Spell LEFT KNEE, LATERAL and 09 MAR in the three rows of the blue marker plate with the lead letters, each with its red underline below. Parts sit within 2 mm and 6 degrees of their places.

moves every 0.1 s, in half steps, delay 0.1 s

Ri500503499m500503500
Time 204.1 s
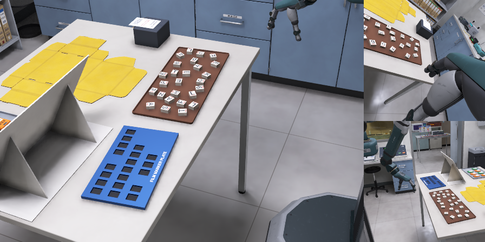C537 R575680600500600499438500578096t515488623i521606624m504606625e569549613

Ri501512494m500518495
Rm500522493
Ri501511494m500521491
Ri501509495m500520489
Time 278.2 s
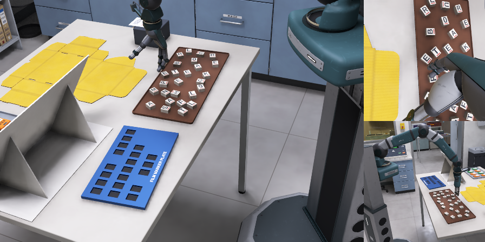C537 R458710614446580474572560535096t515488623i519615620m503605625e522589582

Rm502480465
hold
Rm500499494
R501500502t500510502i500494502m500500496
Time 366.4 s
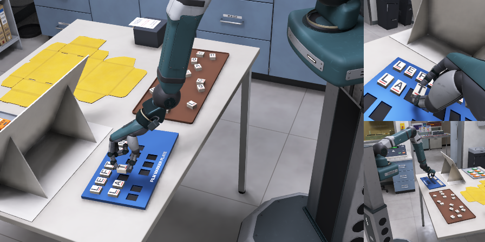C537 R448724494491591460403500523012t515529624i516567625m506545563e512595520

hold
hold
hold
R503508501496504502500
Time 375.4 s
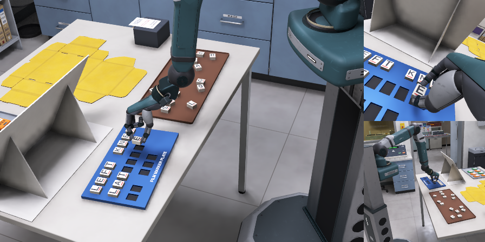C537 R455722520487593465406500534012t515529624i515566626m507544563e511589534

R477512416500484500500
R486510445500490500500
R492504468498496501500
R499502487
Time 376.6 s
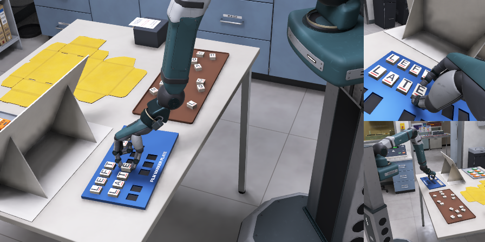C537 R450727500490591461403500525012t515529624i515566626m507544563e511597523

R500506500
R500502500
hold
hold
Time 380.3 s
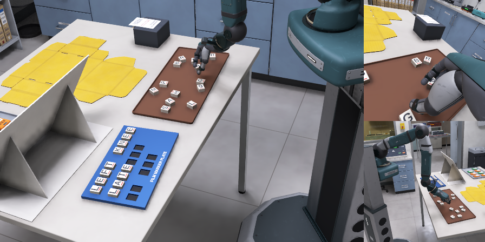C537 R505723625460591490477500597022t515521624i515572626m507543574e536588600

R558502619500528500500
R553506608502524499500
R547510589502518499500
R534510561502512499500
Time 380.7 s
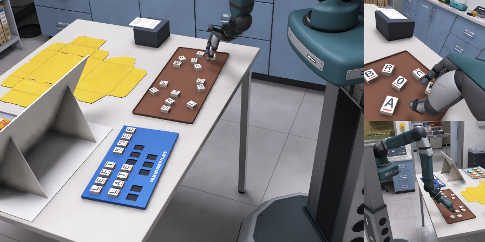C537 R516724649458591498495500600022t515521624i515572626m507543574e548590610

R521508537502508499500
R513504518
hold
hold
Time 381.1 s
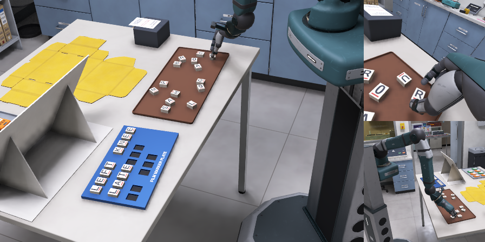C537 R519726656458591500500500600022t515521624i515572626m507543574e552592613

hold
R500516500t500505500i500494500
R500530500t500510500
R500524500t500506500i500494500
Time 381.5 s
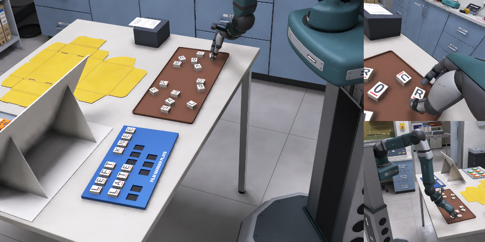C537 R520727656458591500500500600020t515522624i515571626m507543574e552593614

Rt500504500i500495500
Rt500501500i501495499
R500496500t500506498i501491497m500500498
R500476500t501512497i502487496m500500497
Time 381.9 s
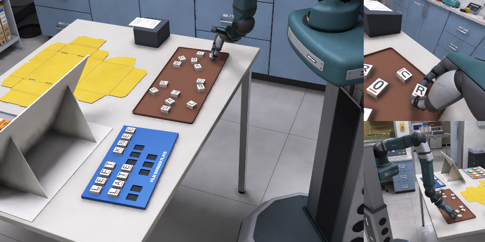C537 R520730656458591500500500600013t515527625i515567626m507543574e552596614

R498458496t501513496m500500497
R488464474500496500500t501514496i502488497m500500497
R472482449500490500500m500500497
R457492420500482500500t501513497m500500497
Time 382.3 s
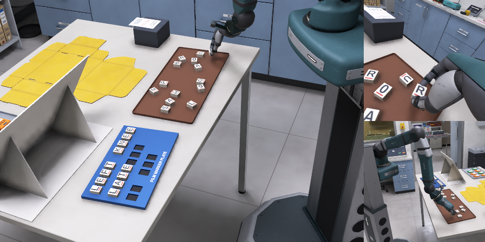C537 R518723652458591499498500600012t516528624i516565625m507543570e552590612

R448494400500478500500
R446498386499474498500t501512497m500500497
R445500382499472498500
R444500385500472500500m500500497
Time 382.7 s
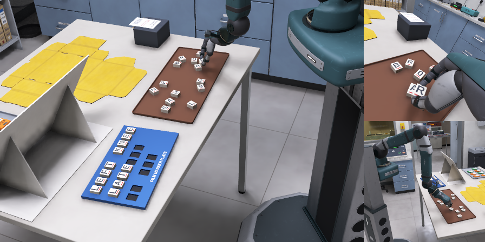C537 R509722634460591493483500599012t515528624i516565625m507543567e542588605

R447500388500472500500
R449500392500472500500
R450500393500470500500m500501499
R450500395500470500500
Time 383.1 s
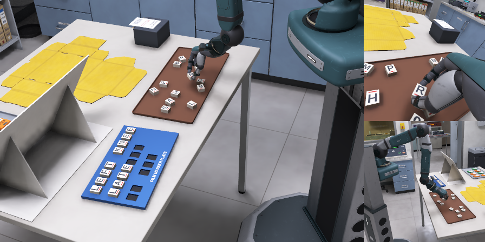C537 R497722607463592484460499592012t515528624i516565625m507544564e530587593

R450500395500472500500
R449500398500472500500
R450500400499472498500
R449498398499470498500
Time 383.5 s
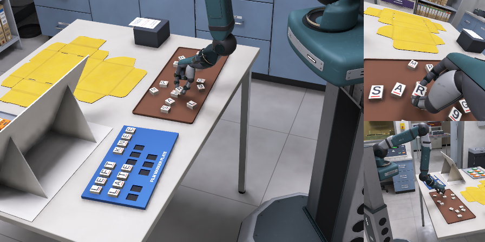C537 R487722585468592477441499581012t515528624i516565625m507544563e521587580

R446498395500470500500
R445500393500470500500
R445500393500472500500
R443498390500472500500
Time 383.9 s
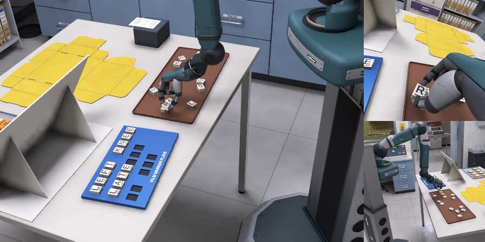C537 R478722566474592472427500568012t515528624i516565625m507544563e515587564

R443498383500470500500
R442500377500470500500
R443500374500470500500
R444500372500472500500
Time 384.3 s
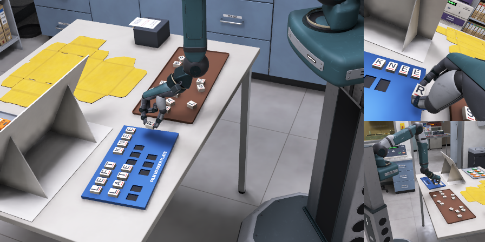C537 R464722538482592467412500548012t515528624i516565625m507544563e512587547

R449502374500474500500
R459508391500478500500
R471512417500484500500
R481510447498490501500
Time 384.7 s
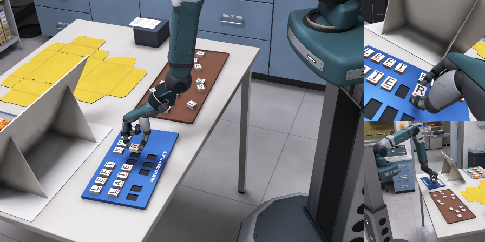C537 R455723515488593465405500532012t515528624i516565625m507544563e511590531

R491506471
R496502486500498500500
hold
hold
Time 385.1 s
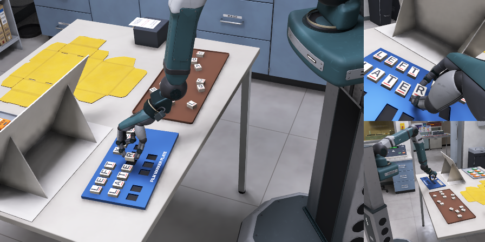C537 R452725508490593464404500527012t515528624i516565625m507544563e511593527

hold
R500508500498502501500
R500516500496502502500
R500514500498502501500
R501508502t502512497m500501499
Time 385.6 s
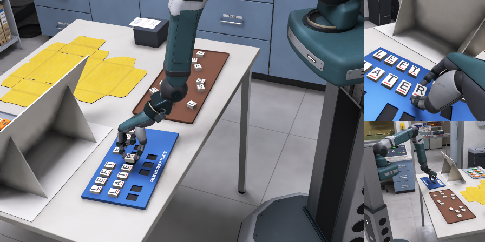C537 R452726507489592463404500528012t515528624i516565625m507544563e511595527

R501506502
R500508500
hold
hold
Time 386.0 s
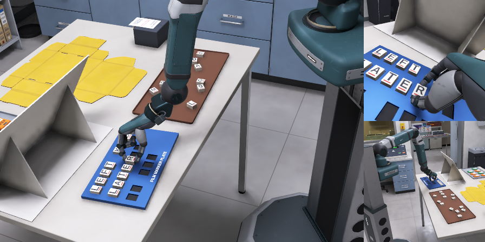C537 R452728508489592463404500529013t516528624i516565625m507545563e510596527

hold
Rt501506499i501494499
Rt499500500i500499500
Rt500498500i500502500
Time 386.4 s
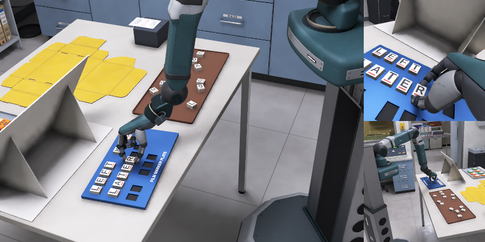C537 R452728508489592463404500529014t516527624i516566626m507545562e510596527

Rt500496500i500504500
Rt500496500i500504500
Ri500503500
hold
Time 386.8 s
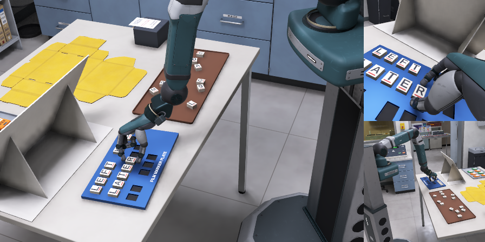C537 R452728507489592463404500529020t516523624i516570626m507545562e510596527

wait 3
R500492500t500499500
R500474500
R505470515500502500500i500501500m500499504
R512480541500508500500m500498507
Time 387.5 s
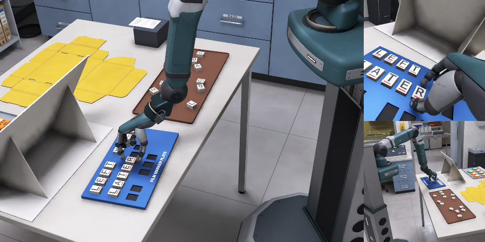C537 R452726507489592463404500529021t516522624i516571626m507545562e511594527

R521492572500512500500m500498508
R531496598502518499500m499499507
R539496616502522499500
R542498622502524499500m500501503
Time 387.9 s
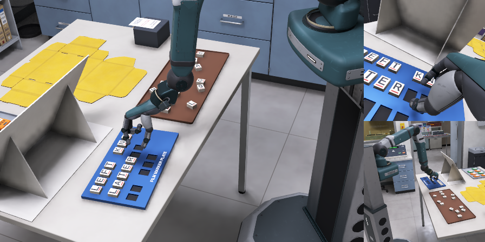C537 R457723522486592464407500537021t516522624i516572626m507543571e511590535

R545500623502526499500t499500500
R546500620502526499500
R546500615502524499500i499500500
R544500612504524498500
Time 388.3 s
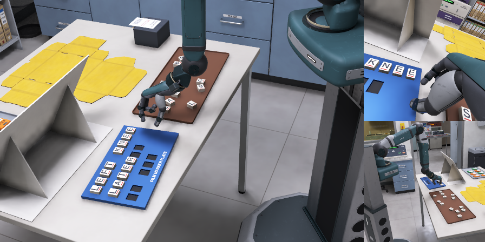C537 R466723548480593468416500554021t515522624i516572626m507544574e512588551

R542502606502524499500
R539504601502524499500
R535506587501520497500
R529510568501516497500
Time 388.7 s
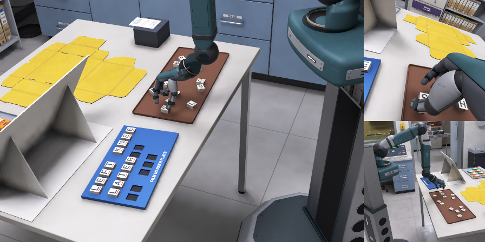C537 R475723570475593473427500568021t515522624i515572626m507544574e515587566

R520512548502510499500
R511508530502506499500
R507504516
hold
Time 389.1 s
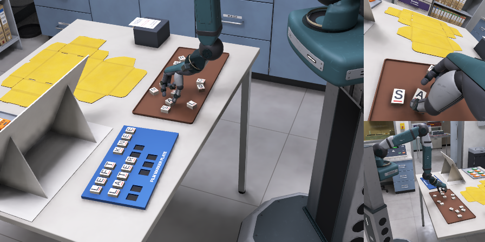C537 R479725581474593476433500574021t515522624i515572626m507544574e517589573

hold
hold
R500516500t500505500i500493500
R500530500
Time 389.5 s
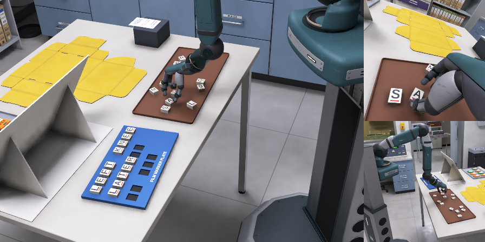C537 R479726582474594477433500575021t515522624i515572626m507544574e517589574

R500524500i500493499
Rt500504500i500495499
Rt501503499i501495499
R500496500t501508498i502491498m500500498
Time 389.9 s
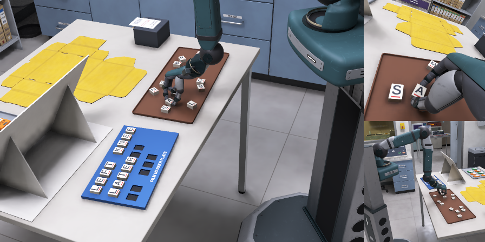C537 R479730582474594477433500575014t515526625i515566625m507544574e516593574

R500476500t501512496i502486496m500500497
R498458496t501513497m500500497
R491464480500494500500m500500497
R483482457500488500500m500500497
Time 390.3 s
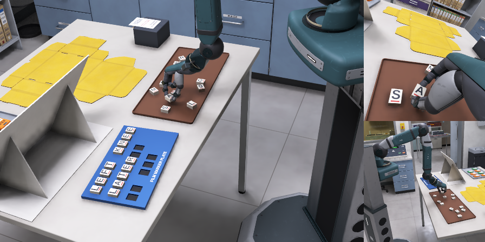C537 R479724581474594476433500574013t515527624i515564625m507544571e517589574

R470492430500480500500m500500497
R460494406500474500500
R453496392500472500500m500500497
R452500384500470500500
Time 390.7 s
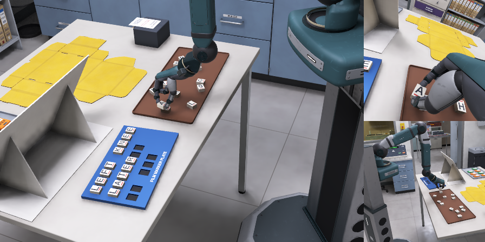C537 R472722565478594473422500563013t515527624i515564625m507544568e515586564

R451500377500468500500m500500497
R451500373500468500500
R453500372500470500500m500501497
R456502375500472500500
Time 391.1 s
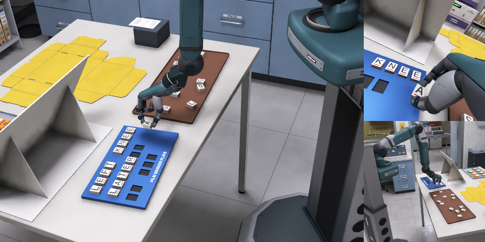C537 R462722538485594470410500543013t515527624i515564625m507544564e512587547

R463508394500478500500
R474512418500484500500
R484510446500490500500
R490506469500494500500
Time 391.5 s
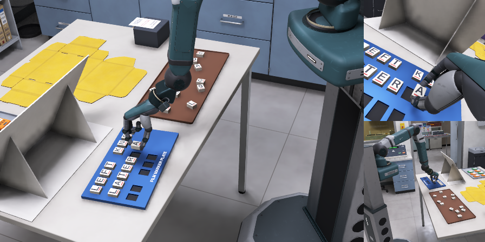C537 R455724518490594468404500529013t515527624i515564625m507545563e511590533

R496502486
hold
hold
hold
R500508500
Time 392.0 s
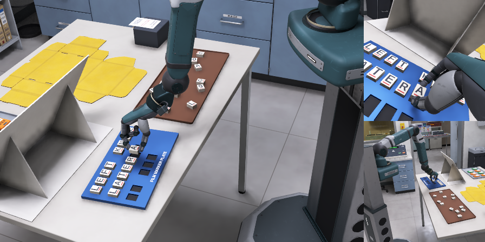C537 R454725516491594468404500527013t515527624i515564625m507545563e511591531

R500516500500498500500
R500514500
R498508501
R500506500500500500500
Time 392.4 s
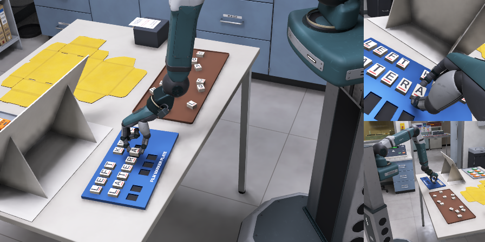C537 R454727515491595469404500527013t515527624i515564625m507545563e510593531

R500508500
hold
hold
hold
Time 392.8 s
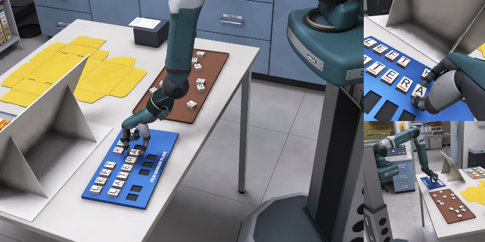C537 R454728515491595469404500527013t515527624i515564625m507545563e510595531

Rt500510498i501490498
Rt500503499i501497499
Rt500499500i500501500
Rt500497500i500503500
